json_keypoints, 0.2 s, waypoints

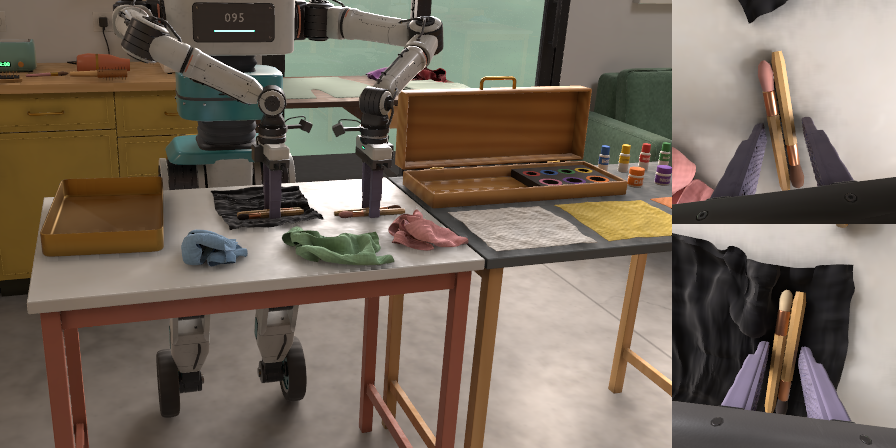R 429 40 17, 0 0 -100, 100 6 0, 37. L 461 272 16, 0 0 -100, -100 0 0, 44. Base. Camera 2111 -300 618, -90 27 -35, 27 96 3
{"right": {"points": [428.7, 39.5, 136.6, 400.4, 38.3, 16.5, 457.2, 41.8, 16.6]}, "left": {"points": [461.6, 271.8, 135.6, 428.9, 272.2, 15.7, 493.3, 272.5, 15.4]}, "base": [0.0, 0.0, 0.000]}

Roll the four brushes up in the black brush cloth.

{"right": {"points": [428.7, 39.5, 156.6, 400.4, 38.3, 36.5, 457.2, 41.8, 36.6]}, "left": {"points": [461.3, 272.3, 155.6, 428.9, 272.0, 35.6, 493.3, 272.7, 35.5]}}
